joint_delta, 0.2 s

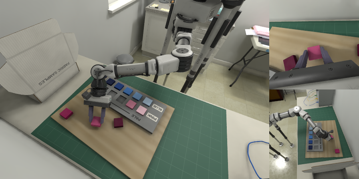R joints -32 97 100 77 122 77 -88, 959 27 51, 52 39 -76, 60 -80 0, 43. Torso joints 610. Base. Camera 1041 312 587, -49 -42 -76, -69 72 6

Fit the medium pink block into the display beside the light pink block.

R454528478583484509508490 B500500500
